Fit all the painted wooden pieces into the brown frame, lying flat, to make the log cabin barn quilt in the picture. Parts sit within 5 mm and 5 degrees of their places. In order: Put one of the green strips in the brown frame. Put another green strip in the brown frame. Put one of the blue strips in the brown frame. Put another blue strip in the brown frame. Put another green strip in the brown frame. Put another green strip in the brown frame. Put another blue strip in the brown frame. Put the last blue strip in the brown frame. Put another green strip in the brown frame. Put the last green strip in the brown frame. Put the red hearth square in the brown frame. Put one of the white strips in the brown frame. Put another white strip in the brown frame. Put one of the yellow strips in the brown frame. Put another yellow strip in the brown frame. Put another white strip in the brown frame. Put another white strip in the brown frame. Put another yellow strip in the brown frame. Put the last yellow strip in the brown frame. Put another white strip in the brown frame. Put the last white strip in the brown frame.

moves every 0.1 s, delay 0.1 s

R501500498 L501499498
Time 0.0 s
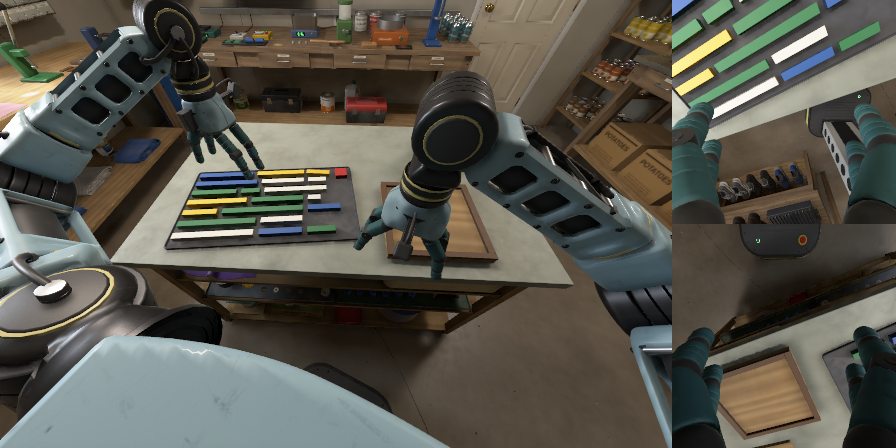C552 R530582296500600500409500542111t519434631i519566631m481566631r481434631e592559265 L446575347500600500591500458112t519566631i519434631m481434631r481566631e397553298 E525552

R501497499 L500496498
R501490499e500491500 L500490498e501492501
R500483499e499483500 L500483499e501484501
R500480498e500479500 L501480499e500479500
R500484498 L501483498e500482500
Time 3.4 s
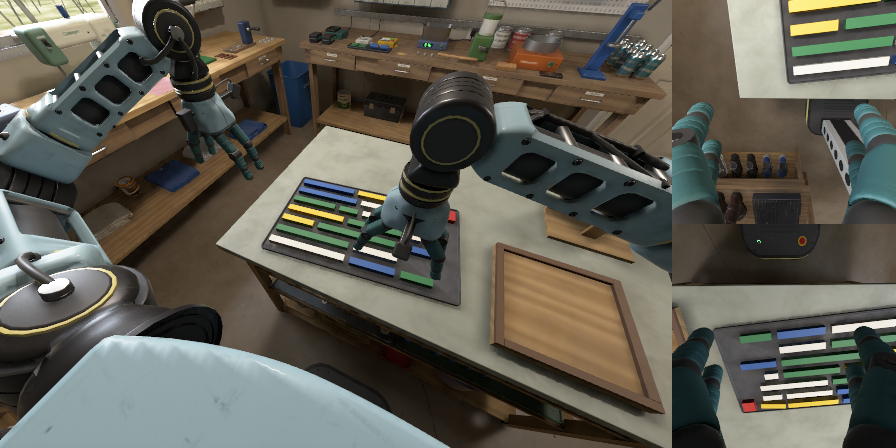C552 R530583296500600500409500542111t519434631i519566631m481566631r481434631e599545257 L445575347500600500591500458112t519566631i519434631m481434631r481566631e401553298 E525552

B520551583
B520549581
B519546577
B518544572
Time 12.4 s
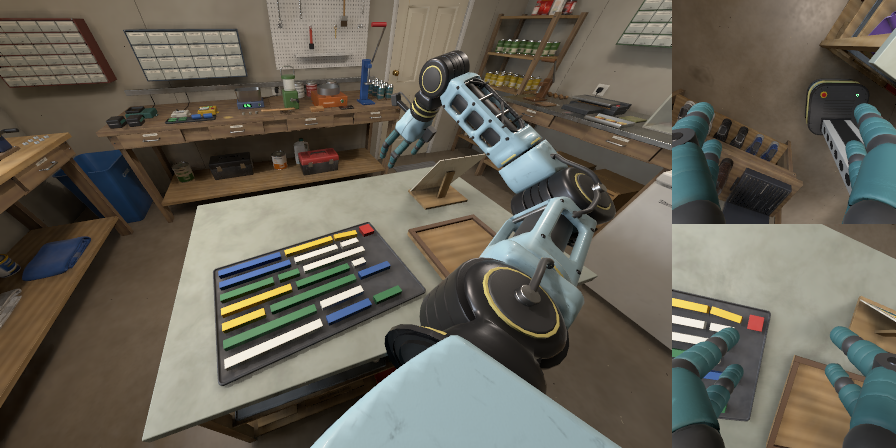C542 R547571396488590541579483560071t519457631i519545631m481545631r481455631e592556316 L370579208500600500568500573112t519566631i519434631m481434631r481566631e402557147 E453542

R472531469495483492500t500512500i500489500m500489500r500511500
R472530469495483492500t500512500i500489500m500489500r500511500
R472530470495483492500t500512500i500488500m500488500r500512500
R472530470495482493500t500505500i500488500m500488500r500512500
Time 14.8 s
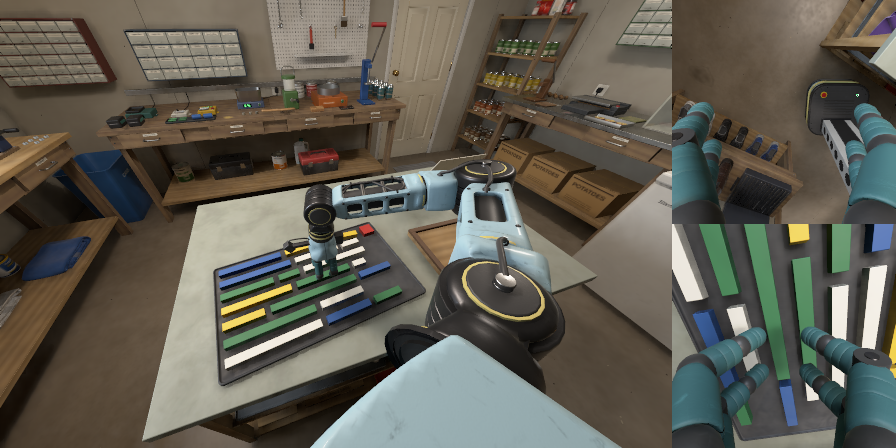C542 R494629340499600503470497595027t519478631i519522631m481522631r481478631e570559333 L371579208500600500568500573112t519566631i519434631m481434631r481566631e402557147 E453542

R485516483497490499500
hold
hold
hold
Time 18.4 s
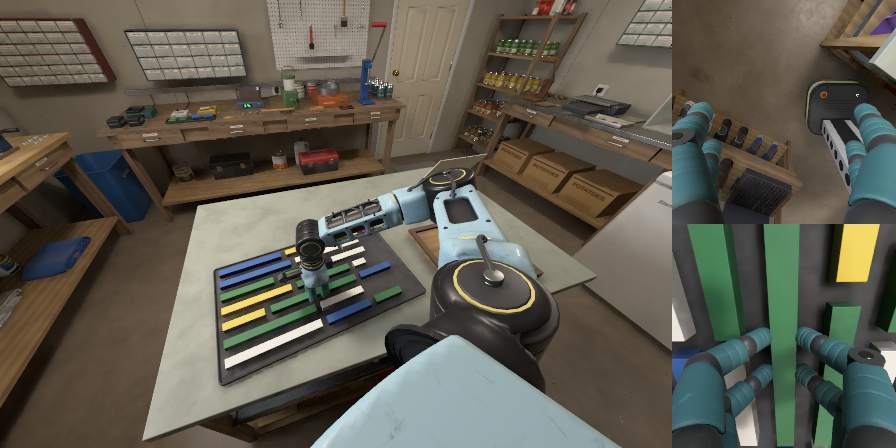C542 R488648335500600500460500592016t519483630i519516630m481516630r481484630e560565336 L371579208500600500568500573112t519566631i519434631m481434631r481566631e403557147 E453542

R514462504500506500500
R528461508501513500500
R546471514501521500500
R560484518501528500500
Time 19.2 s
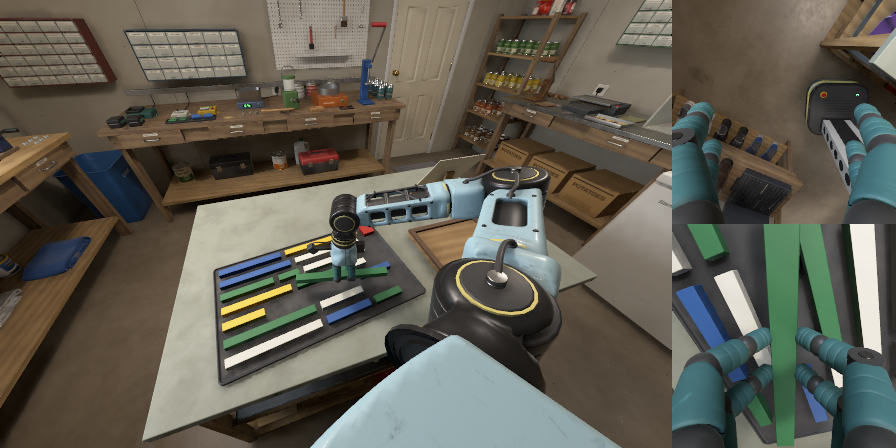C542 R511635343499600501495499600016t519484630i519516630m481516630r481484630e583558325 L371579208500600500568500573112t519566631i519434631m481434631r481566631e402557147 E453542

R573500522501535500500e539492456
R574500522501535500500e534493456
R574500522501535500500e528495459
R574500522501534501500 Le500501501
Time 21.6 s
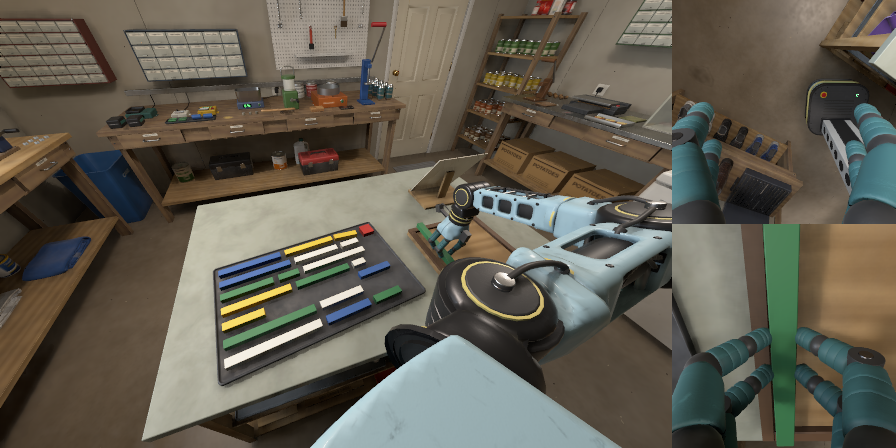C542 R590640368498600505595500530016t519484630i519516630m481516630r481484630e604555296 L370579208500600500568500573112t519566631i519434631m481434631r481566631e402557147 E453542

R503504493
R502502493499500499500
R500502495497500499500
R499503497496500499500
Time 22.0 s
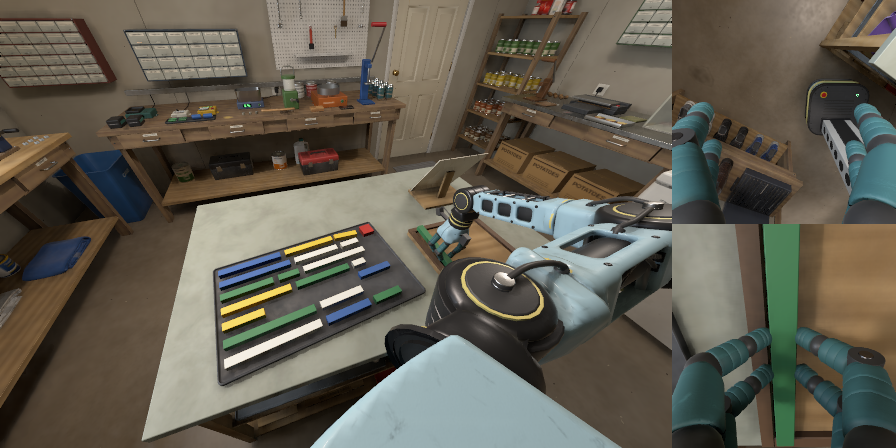C542 R591642367499600505596500529016t519484630i519516630m481516630r481484630e604555296 L370579208500600500568500573112t519566631i519434631m481434631r481566631e402557147 E453542

R498504499496500499500
R497503499497500499500
R497501499
R498501499
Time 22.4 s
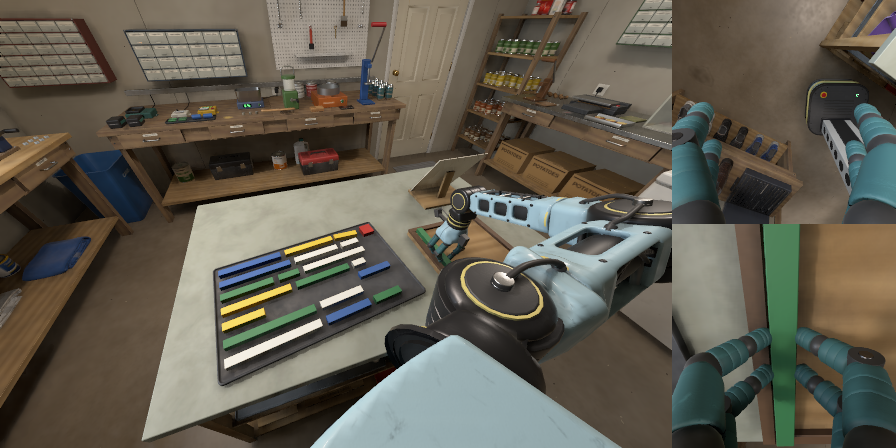C542 R590644366500600501596500529016t519484630i519516630m481516630r481484630e603555298 L370579208500600500568500573112t519566631i519434631m481434631r481566631e402557147 E453542

R499501499
hold
hold
R500499499
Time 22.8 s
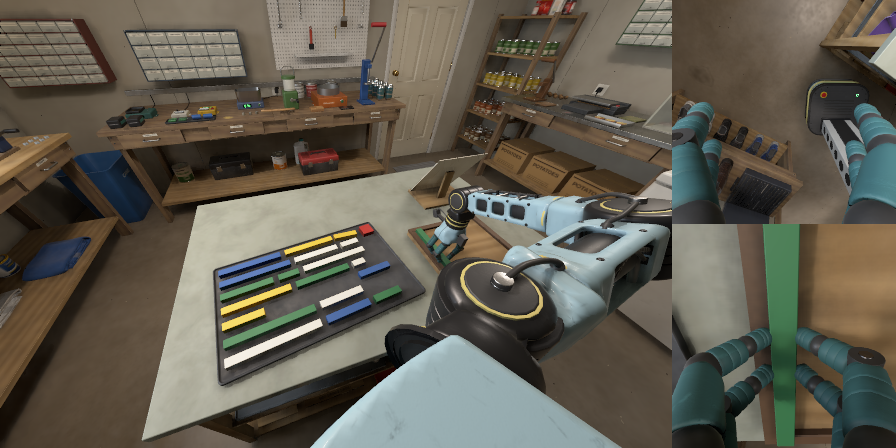C542 R590644366500600500596500529016t519484630i519516630m481516630r481484630e603555299 L370579208500600500568500573112t519566631i519434631m481434631r481566631e402557147 E453542

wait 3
R500500499t500509497i500485494m500484494r500516494
Rt500504499i500493498m500493498r500507498
Rt500499500i500501500m500501500r500499500
Rt500497500i500503500m500503500r500497500
Rt500497500r500497500
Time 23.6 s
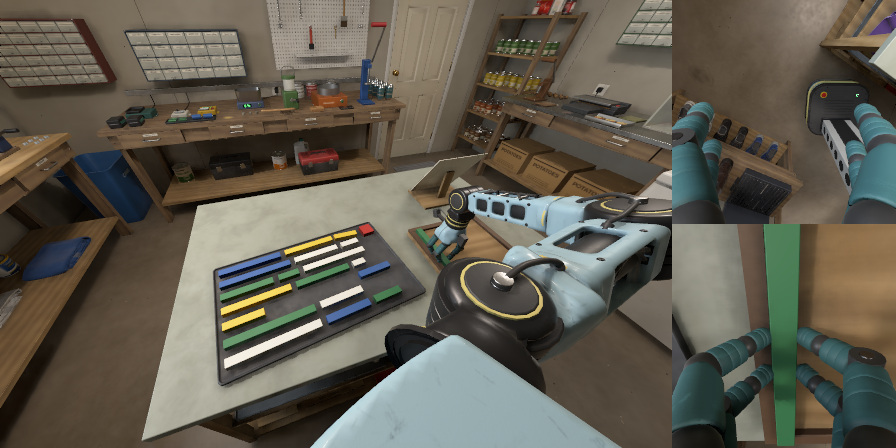C542 R590644366500600500596500529019t519483630i519518631m481518631r481483630e603555299 L370579208500600500568500573112t519566631i519434631m481434631r481566631e402557147 E453542

hold
R500499500r500498500
R499489499500499500500t500499500r500498500
R496477497500498500500
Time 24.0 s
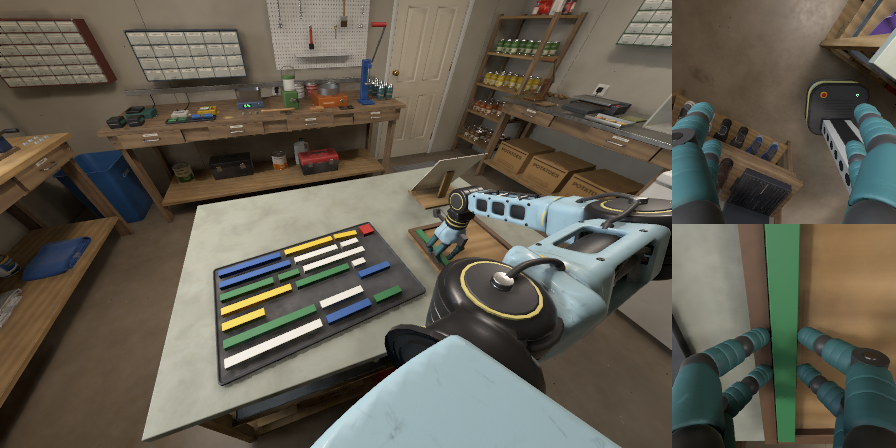C542 R590644366500600500596500529022t519480630i519519631m481520631r481481630e603555299 L370579208500600500568500573112t519566631i519434631m481434631r481566631e402557147 E453542

R482472491500493500500i500501500m500501500r500498500
R464475483500487500500t500499500i500502500m500502500
R447483476500480500500
R438491472500476500500t500498501r500499501e501497497
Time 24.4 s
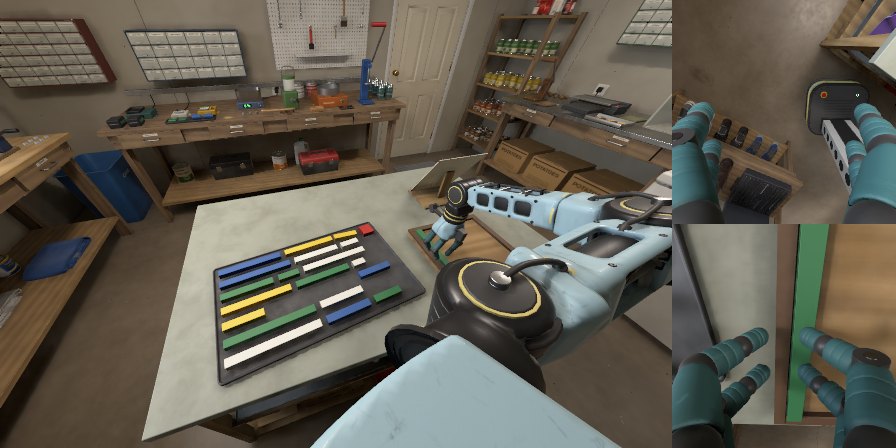C542 R583636364500600500593500537024t519480630i519520631m481521631r481479630e604553296 L370579208500600500568500573112t519566631i519434631m481434631r481566631e402557147 E453542

R433496470500475500500e498499504
R432499469499474501500i500501500e497501508
R431500468499474501500e493502516
R431500468499474501500e491503521
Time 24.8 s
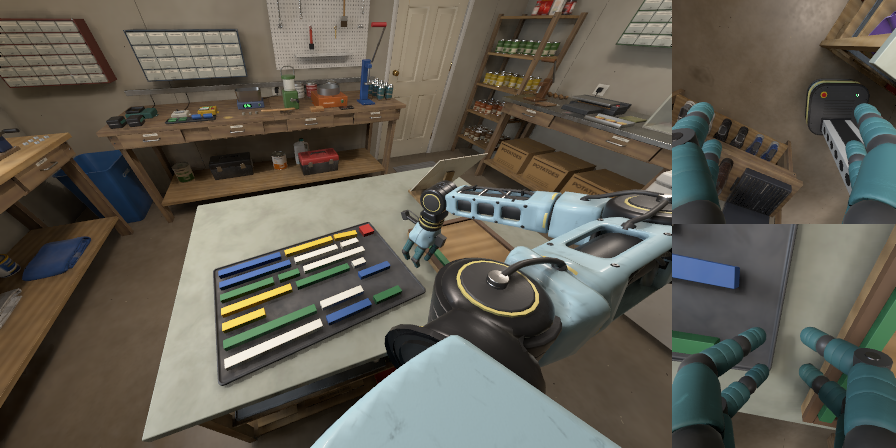C542 R563635355501600500580499560027t519478631i519521631m481522631r481478631e604552296 L370579208500600500568500573112t519566631i519434631m481434631r481566631e402557147 E453542

R431500468499474501500e488504526
R431500469500474501500e484507531
R431500469500473501500
R432500469500474501500
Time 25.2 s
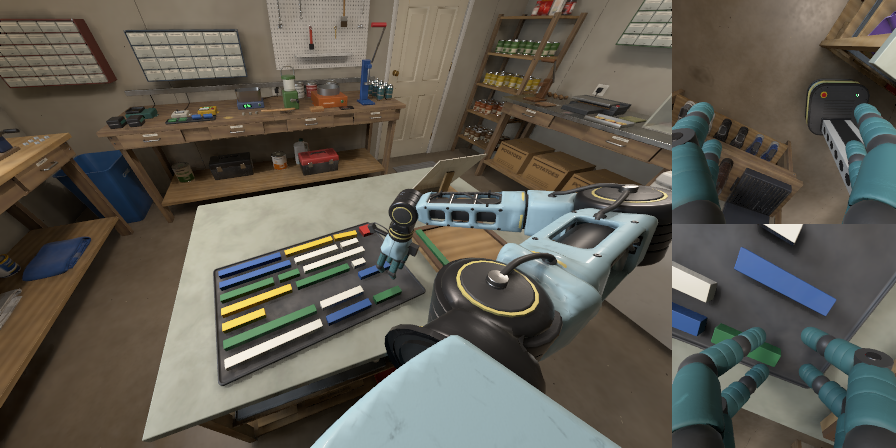C542 R541635346501600500560499580028t519478631i519522631m481522631r481478631e601553303 L370579208500600500568500573112t519566631i519434631m481434631r481566631e402557147 E453542

R432499469499474501500
R432499469499474501500
R432499469499474501500
R432500468500474501500
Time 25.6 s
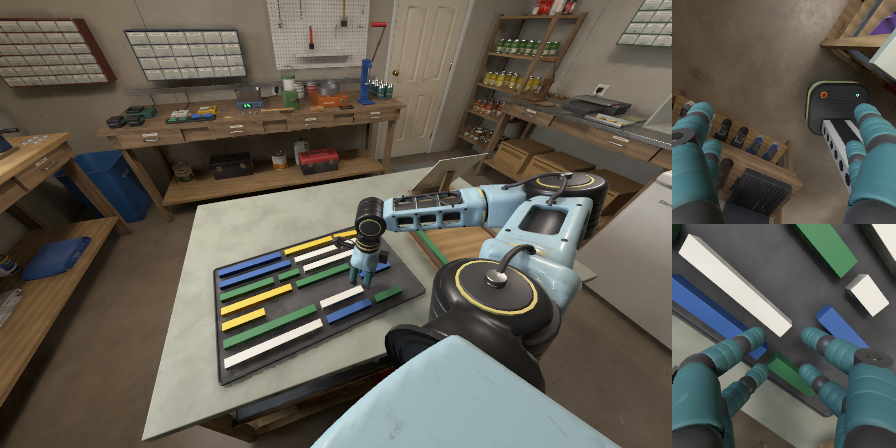C542 R520635336501600500535500594028t519478631i519522631m481522631r481478631e592556316 L370579208500600500568500573112t519566631i519434631m481434631r481566631e402557147 E453542

R432500468500474501500
R432500469500474501500
R432499469500474501500e430511535
R432499469500474501500
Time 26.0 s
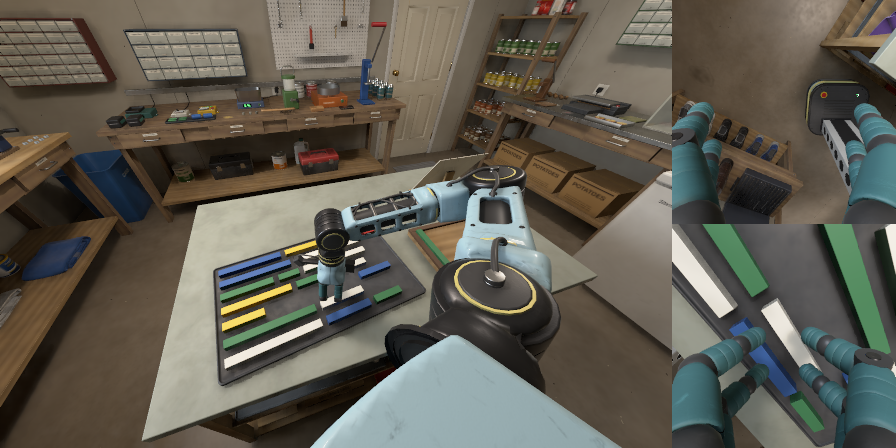C542 R499635327501600500507500600028t519478631i519522631m481522631r481478631e575561330 L370579208500600500568500573112t519566631i519434631m481434631r481566631e402557147 E453542

R432499469500474501500
R433500469500474501500
R434502470500474501500
R437505471500476501500e426508501
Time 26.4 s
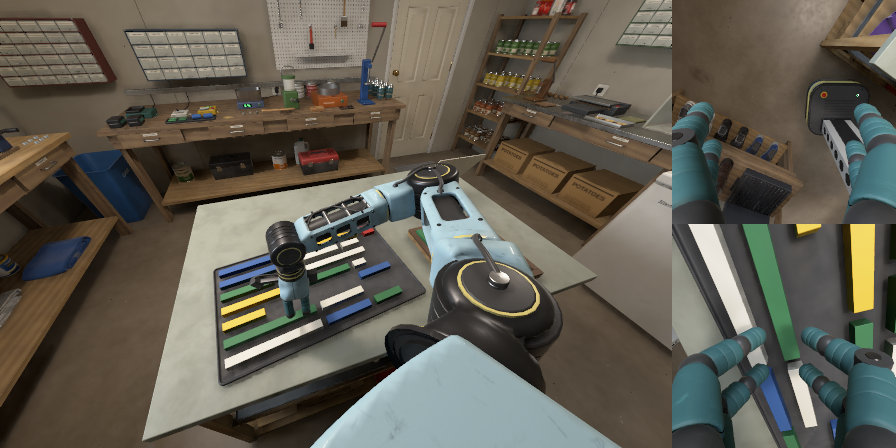C542 R477635318501600500479500598028t519478631i519522631m481522631r481478631e552564339 L371579208500600500568500573112t519566631i519434631m481434631r481566631e403557146 E453542

R452514478500481501500
R470523486500488501500
R487522493
R496515498
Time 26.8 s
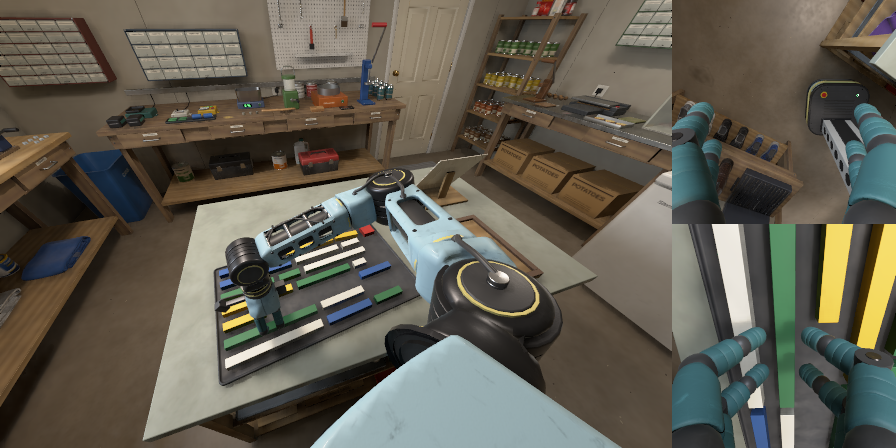C542 R463640311501600500461500592028t519478631i519522631m481522631r481478631e532567339 L371580208500600500568500573112t519566631i519434631m481434631r481566631e403557147 E453542

hold
hold
hold
hold
R502506501
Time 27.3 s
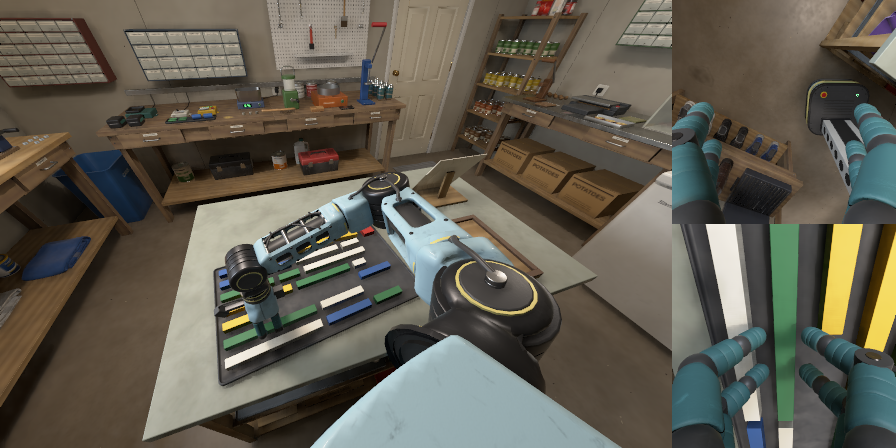C542 R462642311501600500460500591028t519478631i519522631m481522631r481478631e530569338 L371579208500600500568500573112t519566631i519434631m481434631r481566631e403557146 E453542

R502512501499500501500
R502517501
R502518501
R501513501
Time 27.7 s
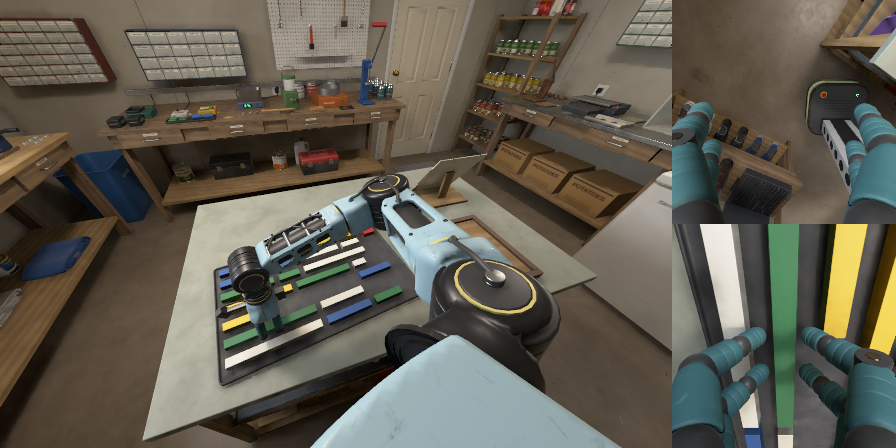C542 R462645311500600500460500591028t519478631i519522631m481522631r481478631e531570338 L371580208500600500568500573112t519566631i519434631m481434631r481566631e403557146 E453542

hold
hold
hold
hold
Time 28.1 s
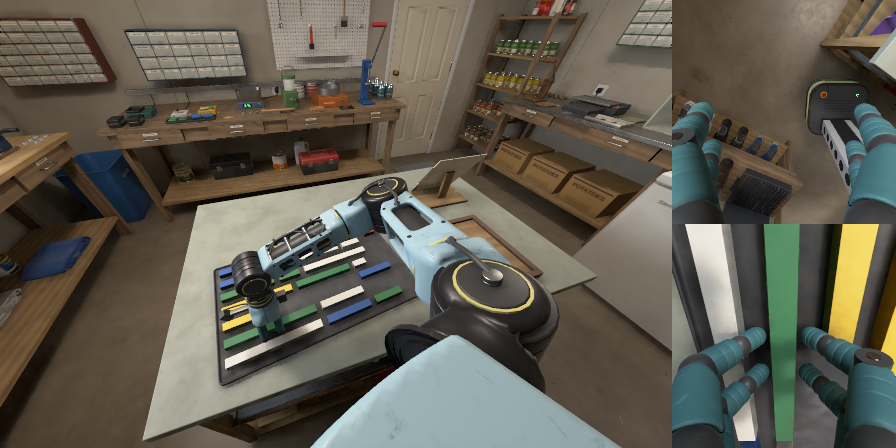C542 R462649311500600499460501591028t519478631i519522631m481522631r481478631e531572338 L371580208500600500568500573112t519566631i519434631m481434631r481566631e403557146 E453542

Rt500505500i500496500m500496500r500506500
hold
Rt500505500
Rt500504500i500496501m500496501r500504500
Rt500501500m500500501r500501500
Rt500503499i500496499m500495499r500506498
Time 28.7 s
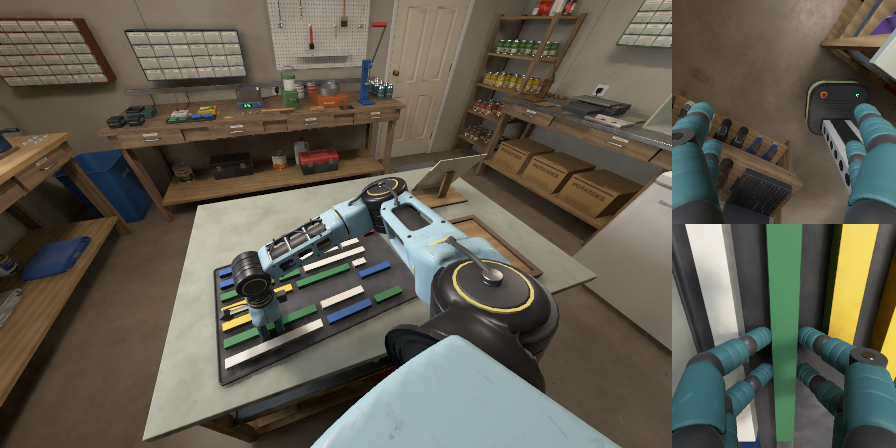C542 R462649311500600499460500591019t519483631i519518631m481518632r481483632e531572338 L371580208500600500568500573112t519566631i519434631m481434631r481566631e403557146 E453542

Rt500508497i500489496m500488495r500514495
Rt500513495i500482492m500481491r500520491
R502492500i500482492m500481491r500520491
R502479500t500512495i500482492
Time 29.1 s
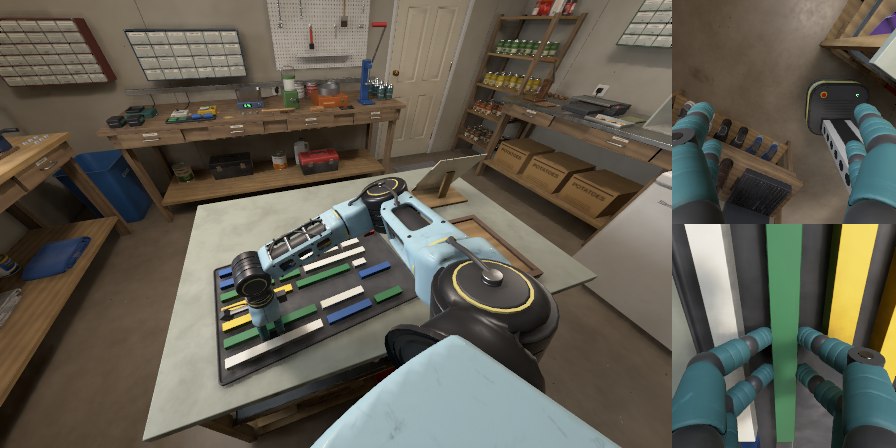C542 R462649311500600499460500591016t519484631i519517631m481517631r481484631e531572338 L371580208500600500568500573112t519566631i519434631m481434631r481566631e403557146 E453542

R501466500
R501460500
R501465500e502484503
R501478500
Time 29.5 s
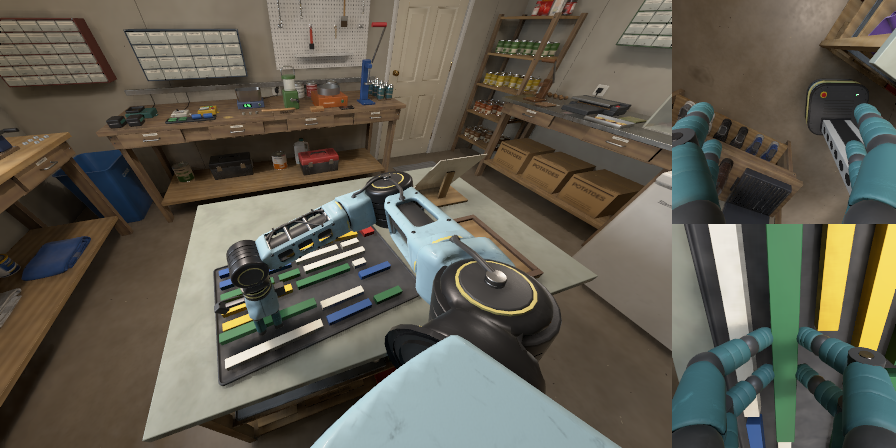C542 R462639311499600500460500592016t519485630i519517631m481517631r481485631e532569339 L371580208500600500568500573112t519566631i519434631m481434631r481566631e403557146 E453542

R501489500
hold
hold
hold
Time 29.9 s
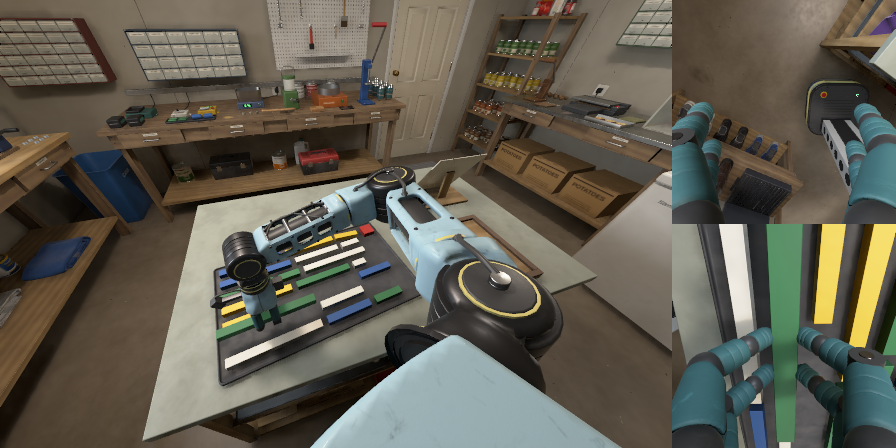C542 R462635311500600499460500591016t519485630i519517631m481517631r481485631e532566339 L371580208500600500568500573112t519566631i519434631m481434631r481566631e403557146 E453542

B500499499
B497493489
B492483472
B486472454
B481465442
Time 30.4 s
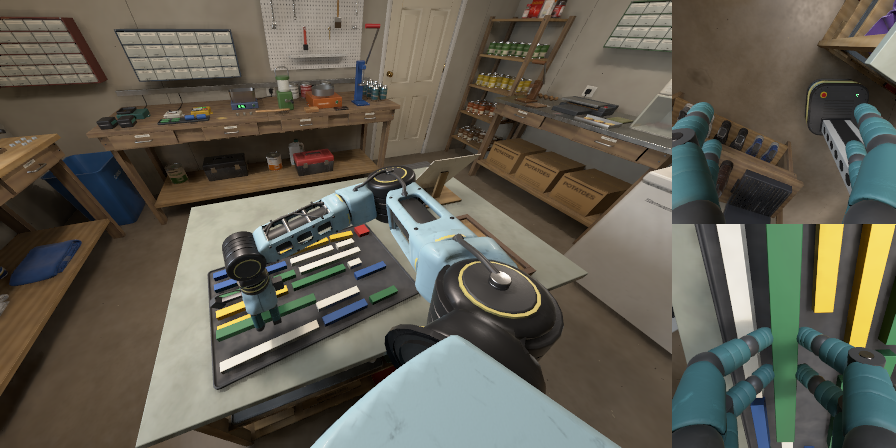C542 R463635312500600500460500591016t519485630i519517631m481517631r481485631e535566340 L371580208501600500568499573112t519566631i519434631m481434631r481566631e405557148 E453542

B479462437
B481464441
B485470453
B491481470
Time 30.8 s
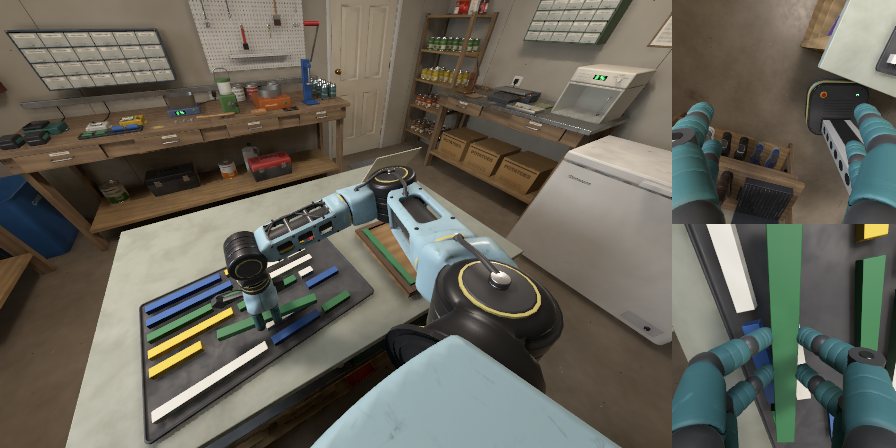C542 R462635311499600499460501592016t519485630i519517631m481517631r481485631e531566338 L371579208500600500568500573112t519566631i519434631m481434631r481566631e402557145 E453542

hold
hold
hold
hold
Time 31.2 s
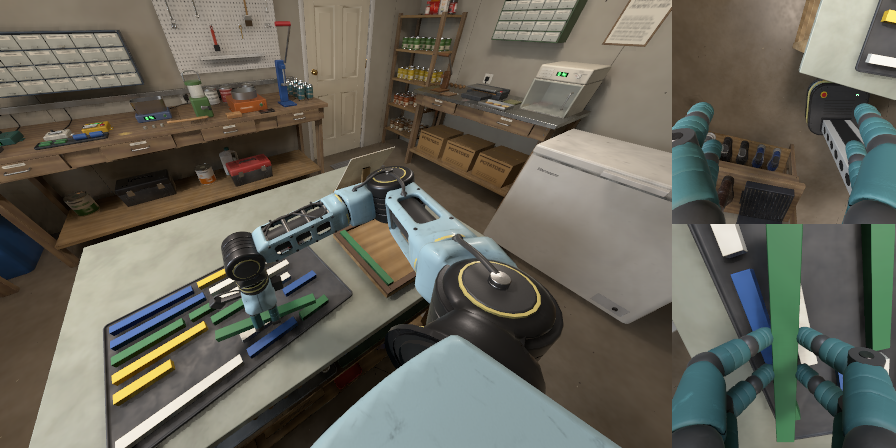C542 R461635311500600499460501591016t519485630i519517631m481517631r481485631e531566339 L370579208500600500568500573112t519566631i519434631m481434631r481566631e402557146 E453542

hold
hold
hold
Rt500511496i500481491m500481492
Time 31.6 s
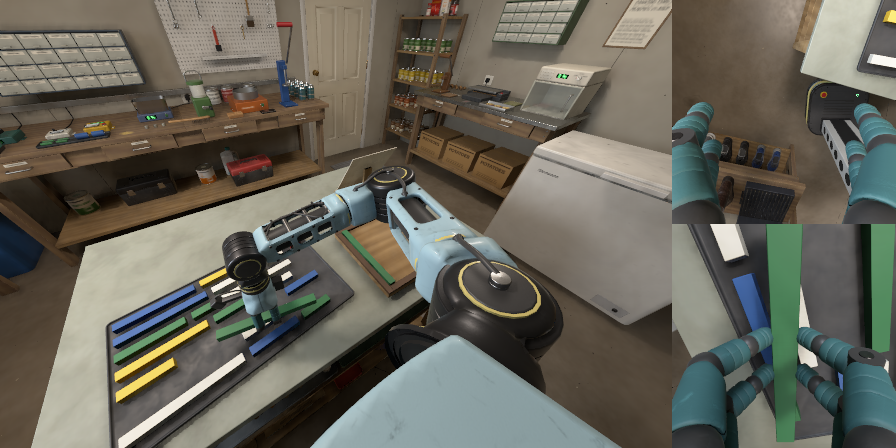C542 R462635311500600499460500591016t519485630i519517631m481517631r481485631e532566339 L371579208500600500568500573112t519566631i519434631m481434631r481566631e403557146 E453542

hold
hold
hold
R514499506
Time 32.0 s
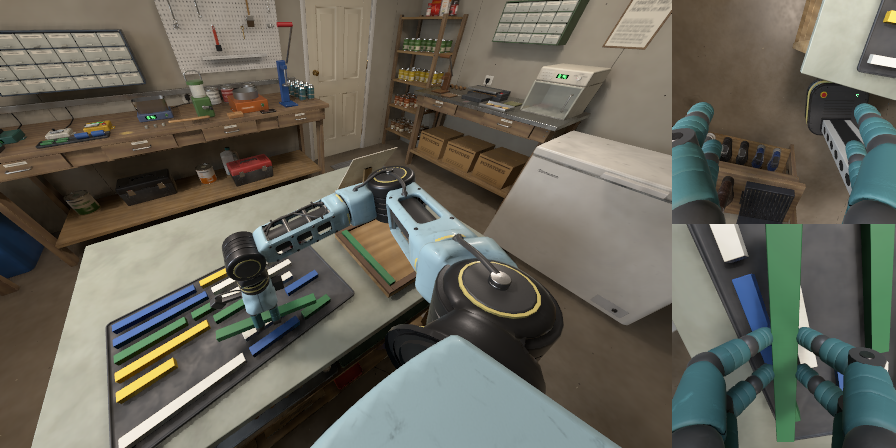C542 R462635311500600499460500591016t519485631i519517630m481517631r481485631e532566339 L371580208500600500568500573112t519566631i519434631m481434631r481566631e403557146 E453542

R527499512500499500500
R544500520
R556500524500498500500
R563500528500498500500
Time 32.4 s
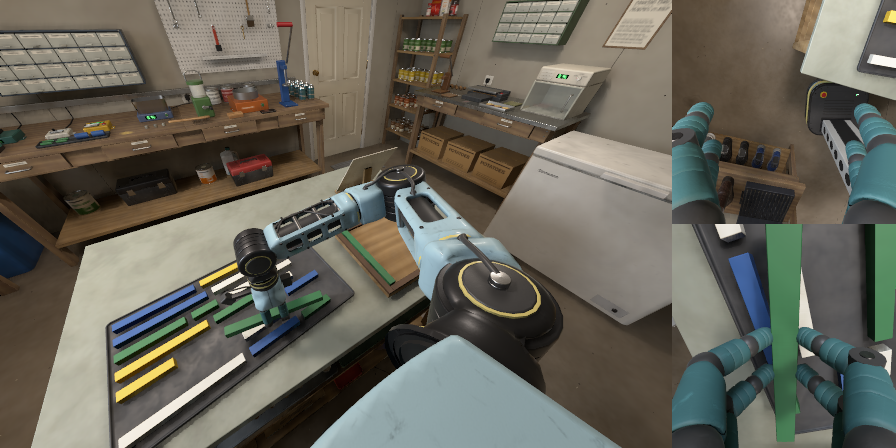C542 R468635314500600500459500591016t519485631i519517630m481517631r481485631e539565340 L371580208500600500568500573112t519566631i519434631m481434631r481566631e403557146 E453542

R566500529500497500500
R567500529
R568500529500497499500
R568500529
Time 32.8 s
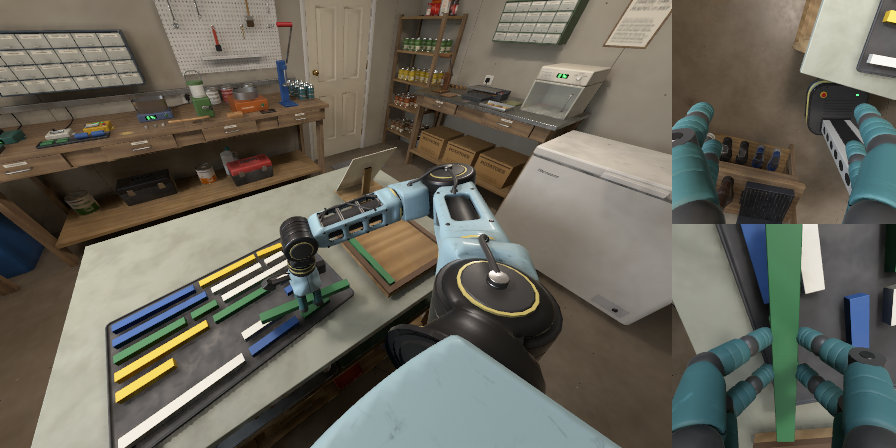C542 R487635323499600500457500590016t519485631i519517630m481517631r481485631e561563336 L371579208500600500568500573112t519566631i519434631m481434631r481566631e403557146 E453542

R568500530500498499500
R567499530500498499500
R567499530500497499500
R567499529e545489458
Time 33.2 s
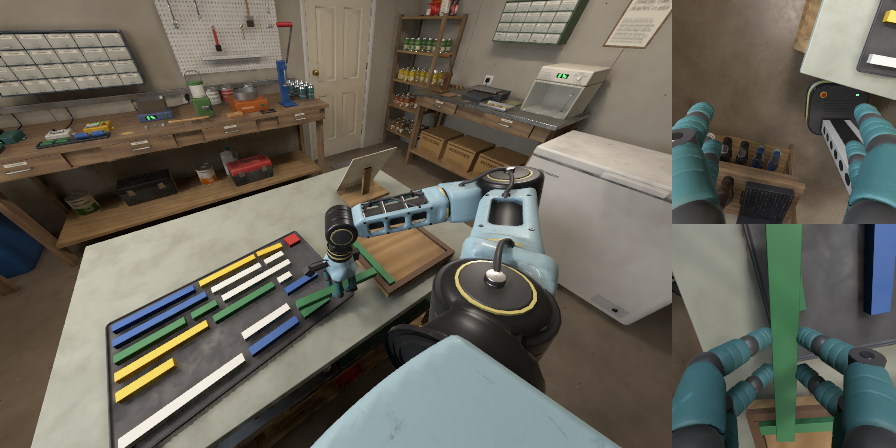C542 R508635332499600499455500589016t519485631i519517630m481517631r481485631e582559326 L371579208500600500568500573112t519566631i519434631m481434631r481566631e402557146 E453542

R567500529501498499500e539491458
R567500529501498499500e534493458
R567500529501498499500
R567500529500497499500
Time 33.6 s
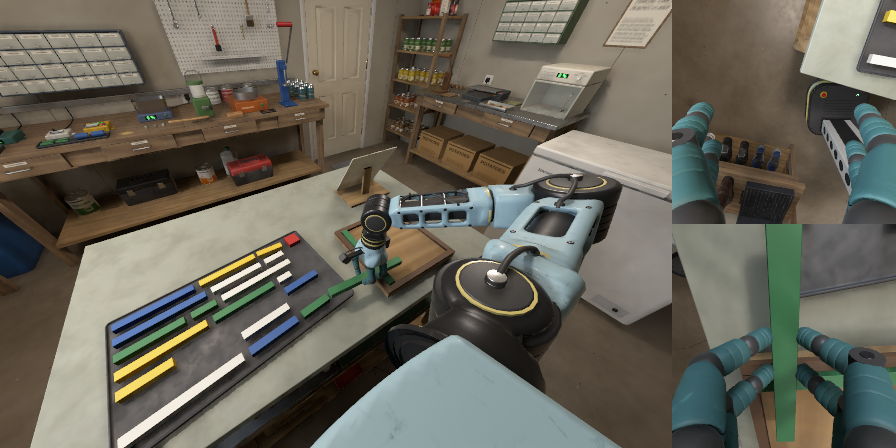C542 R528635342499600500452500588016t519485631i519517630m481517631r481485631e595555312 L370579208500600500568500573112t519566631i519434631m481434631r481566631e402557147 E453542

R567500529
R567499529500498500500
R567499529501498500500e511497477
R567499530501498499500e509500481
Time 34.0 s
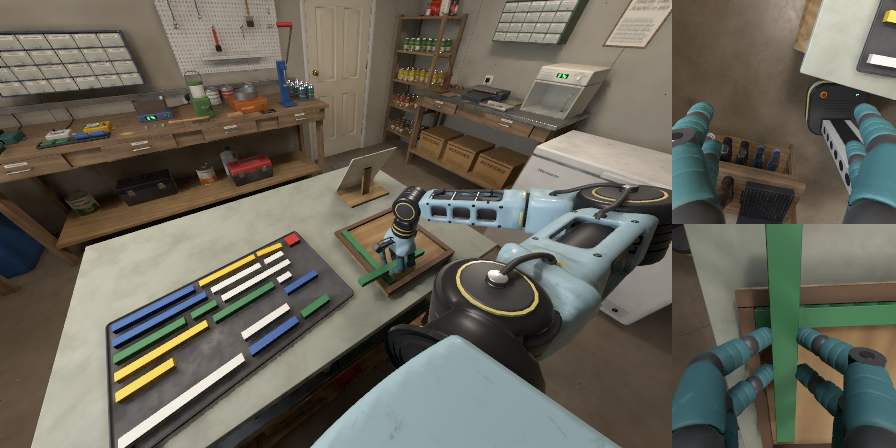C542 R549635351499600499450500586016t519485631i519517630m481517631r481485631e601553302 L370580208500600500568500573112t519566631i519434631m481434631r481566631e402557147 E453542

R564501528501498499500
R551509522501498499500
R535515515
R519514508
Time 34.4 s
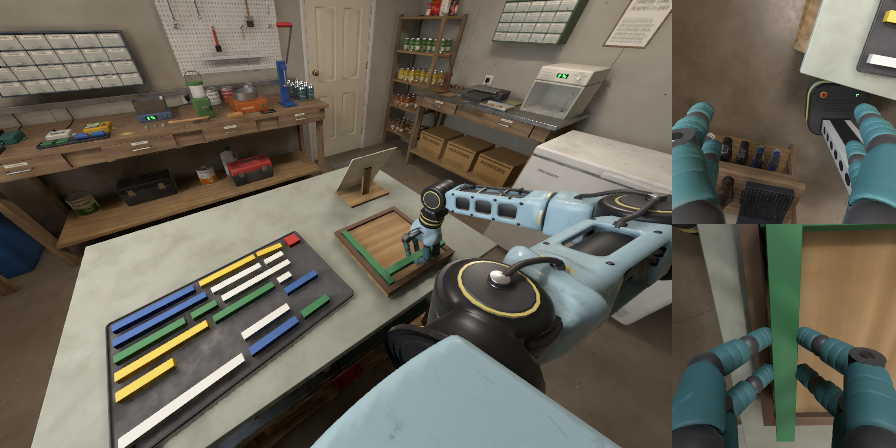C542 R568636360499600500448500585016t519485631i519517630m481517631r481485631e603553298 L370580208500600500568500573112t519566631i519434631m481434631r481566631e402557147 E453542

hold
hold
hold
hold
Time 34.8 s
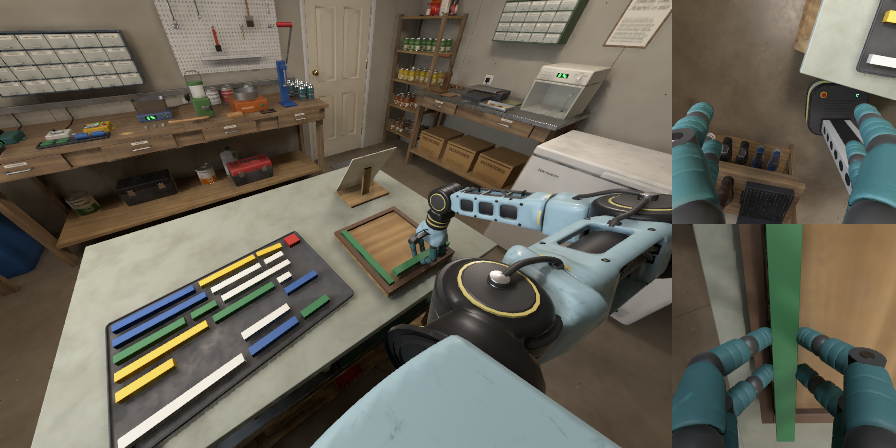C542 R573640362500600500447500585016t519485631i519517630m481517631r481485631e603553298 L370580208500600500568500573112t519566631i519434631m481434631r481566631e402557147 E453542

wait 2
R500504499
R499508498
R496508496499500500500
R493506494
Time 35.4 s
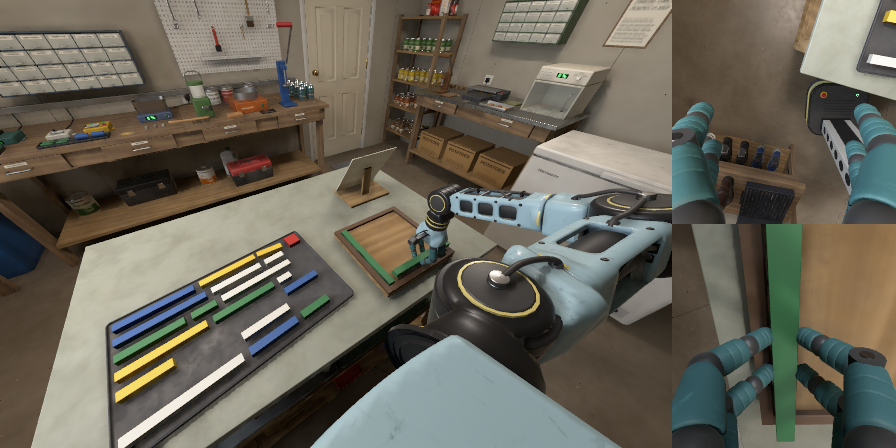C542 R573641362500600500447500585016t519485631i519517630m481517631r481485631e603554299 L370580208500600500568500573112t519566631i519434631m481434631r481566631e402557147 E453542

R494504494
R497505496
R500505497
R502504498
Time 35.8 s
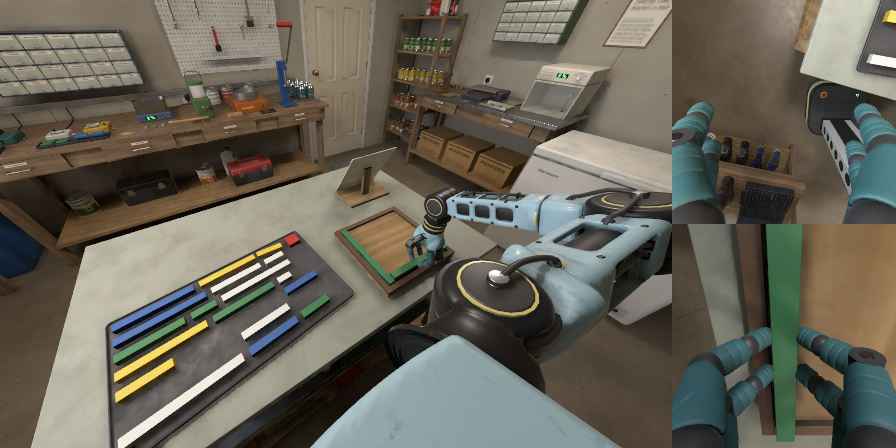C542 R571643361500600499447500585016t519485631i519517630m481517631r481485631e602554300 L370580208500600500568500573112t519566631i519434631m481434631r481566631e402557147 E453542

R503502497
R503501497
R502501497
Rt500510496r500518492
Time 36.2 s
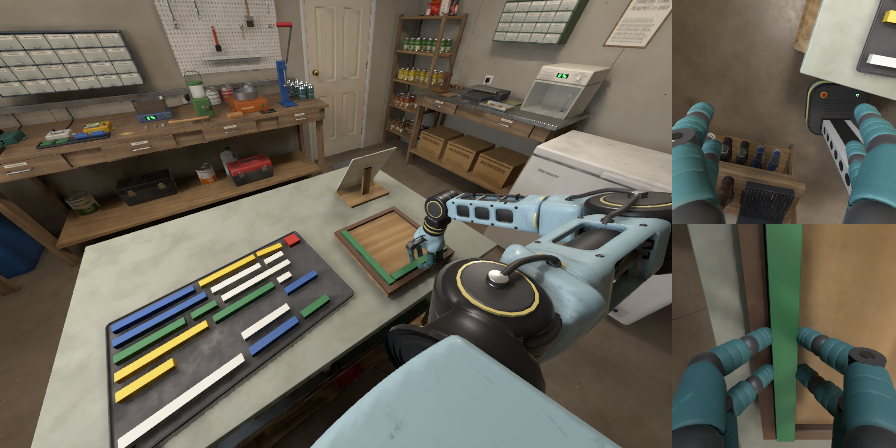C542 R572644360500600499447501585016t519485631i519517630m481517631r481485631e602554300 L370580208500600500568500573112t519566631i519434631m481434631r481566631e402557147 E453542

hold
hold
R501500499
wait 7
Rt500507497i500486494m500486494r500513495
Rt500502500i500496499m500496499r500504499
Rt500499500i500501500m500501500r500499500
Rt500497500i500503500m500503500r500496500
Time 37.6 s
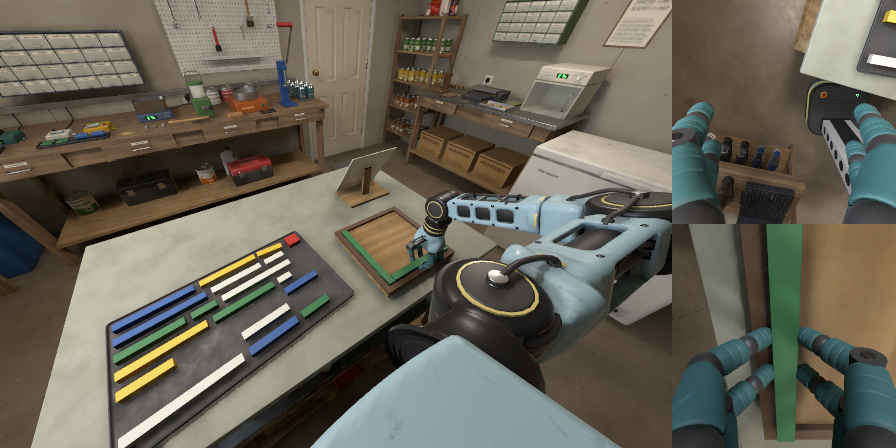C542 R572644360500600499447501585017t519484631i519518631m481518631r481484631e602553299 L370580208500600500568500573112t519566631i519434631m481434631r481566631e402557147 E453542

Rt500496500i500503500m500503500r500496500
hold
Rr500497500
Ri500499500
R500497499r500497501
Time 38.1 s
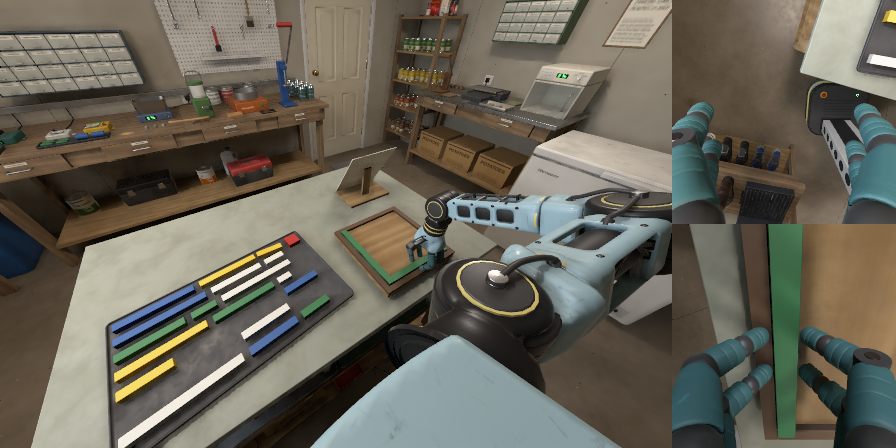C542 R572644360500600499447501585024t519480631i519521631m481521631r481481631e602553299 L370580208500600500568500573112t519566631i519434631m481434631r481566631e402557147 E453542

R500489499
R500481499t500499500r500498500
R501475499i500501500
R501475499t500498500
